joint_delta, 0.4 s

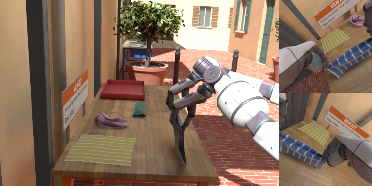R joints 135 46 -80 112 67 -88 65, 763 -126 1021, 1 0 -100, 100 -1 1, 0, tips 22 56 150, 29 68 154, 6 67 152. L joints 125 42 -67 111 63 -94 59, 771 112 1024, 1 1 -100, -100 5 -1, 0, tips 21 -55 151, 30 -69 154, 6 -66 152. Torso joints 270. Base. Camera 964 1219 1459, -1 -97 -26, -100 -1 4

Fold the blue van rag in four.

R492514506539500488522500t503515493i499486494m500495498 L490514506542504487523500t503481492i499516493m500504498 B500500500
